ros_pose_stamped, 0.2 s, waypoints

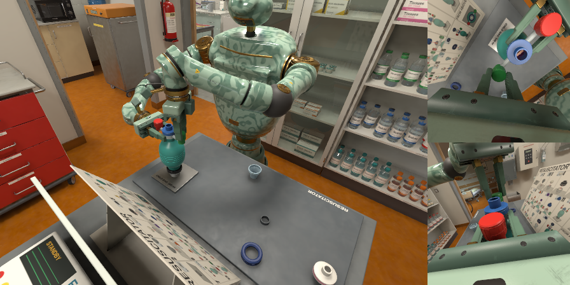R 559 2 205, 1 100 0, 100 -1 -1, 38. L 561 68 243, 0 1 -100, -89 -45 0, 29. Base. Camera 925 489 625, -62 -49 -61, -63 77 2
right_pose: {position: {x: 0.5594, y: 0.0020, z: 0.2052}, orientation: {x: -0.506, y: -0.496, z: -0.501, w: 0.497}}
right_gripper: {position: 0.0384}
left_pose: {position: {x: 0.5613, y: 0.0677, z: 0.2431}, orientation: {x: -0.851, y: 0.525, z: 0.002, w: 0.004}}
left_gripper: {position: 0.0294}
base: {forward: 0.0000, left: 0.0000, turn_left: 0.000}

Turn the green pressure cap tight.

right_pose: {position: {x: 0.5593, y: 0.0023, z: 0.2058}, orientation: {x: -0.505, y: -0.496, z: -0.502, w: 0.497}}
right_gripper: {position: 0.0335}
left_pose: {position: {x: 0.5616, y: 0.0676, z: 0.2427}, orientation: {x: -0.852, y: 0.524, z: 0.002, w: 0.003}}
left_gripper: {position: 0.0375}
base: {forward: -0.0003, left: 0.0005, turn_left: -0.001}
